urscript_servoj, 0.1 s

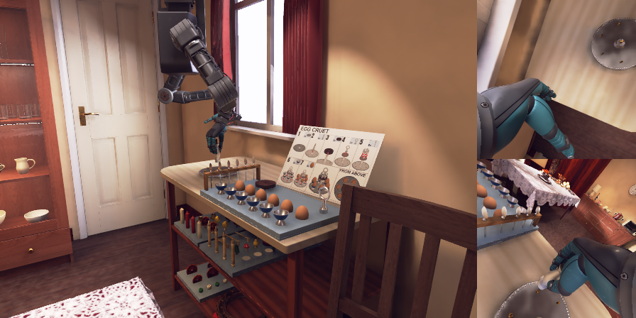R joints 33 34 -95 114 55 -107 -139, 160 -151 137, 0 1 -100, -67 -75 0, 17, tips 16 26 124, 24 58 125, 7 57 125, -10 43 56. L joints -39 19 -7 138 9 -104 12, 143 241 203, -70 11 -71, -71 5 70, 96, tips 15 12 123, 21 -106 124, 4 -106 125, -13 -107 122. Torso joints 633. Base. Camera 163 -1738 436, 6 98 -21, 100 -7 -1
servoj([0.5777, 0.5929, -1.6588, 1.9891, 0.9602, -1.8731, -2.4180]) # right
rq_move(211) # right
set_thumb([0.016, 0.026, 0.124]) # right
set_index([0.024, 0.058, 0.125]) # right
set_middle([0.007, 0.057, 0.125]) # right
set_ring([-0.010, 0.043, 0.056]) # right
servoj([-0.6795, 0.3254, -0.1256, 2.4100, 0.1586, -1.8211, 0.2133]) # left
rq_move(0) # left
set_thumb([0.015, 0.012, 0.123]) # left
set_index([0.021, -0.106, 0.124]) # left
set_middle([0.004, -0.106, 0.125]) # left
set_ring([-0.013, -0.107, 0.122]) # left
set_torso([0.633])
set_base([0.000, 0.000, 0.0000])

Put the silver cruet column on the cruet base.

servoj([0.6874, 0.4777, -1.8156, 1.9379, 0.9817, -1.8531, -2.4527]) # right
rq_move(251) # right
set_thumb([0.015, 0.041, 0.121]) # right
set_index([0.023, 0.053, 0.123]) # right
set_middle([0.006, 0.046, 0.119]) # right
set_ring([-0.010, 0.042, 0.056]) # right
servoj([-0.6799, 0.3249, -0.1248, 2.4076, 0.1601, -1.8179, 0.2128]) # left
set_torso([0.634])
set_base([0.000, 0.000, -0.0002])
